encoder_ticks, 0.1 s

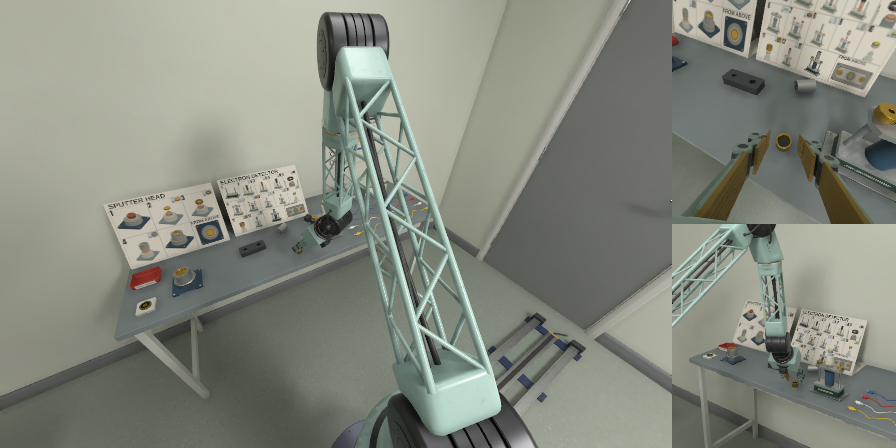R joints 14 47 127 141 36 6, 819 -70 57, 62 23 -75, 34 -94 -1, 55. Torso joints 153. Base. Camera 55 168 776, 69 -39 -61, -49 -87 0
2209,2579,3495,3653,2458,2121,55,153,0,0,2048

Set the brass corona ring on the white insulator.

2201,2602,3480,3676,2469,2103,55,153,0,0,2048
